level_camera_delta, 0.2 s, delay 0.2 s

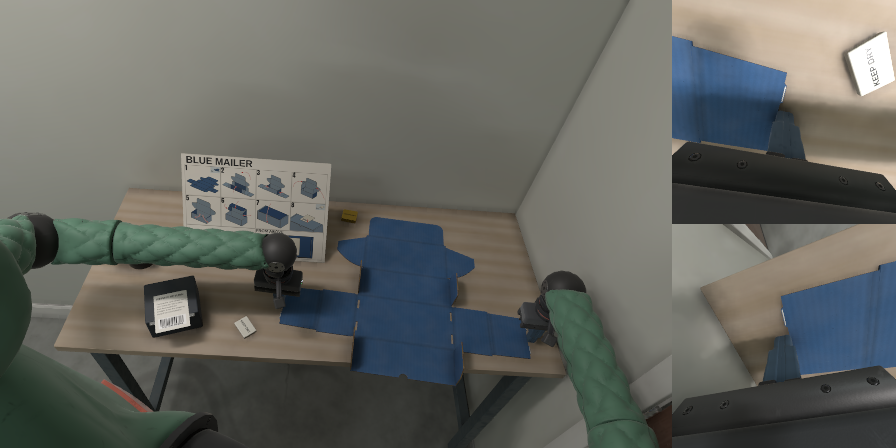R 566 1020 552, 5 100 -1, -99 5 11, 0. L -78 1020 628, 0 100 0, -99 0 12, 0. Base. Camera 1882, 5 75 66, 100 -7 0

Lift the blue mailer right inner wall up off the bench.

R497498500 L505498499500500500501 B500500500
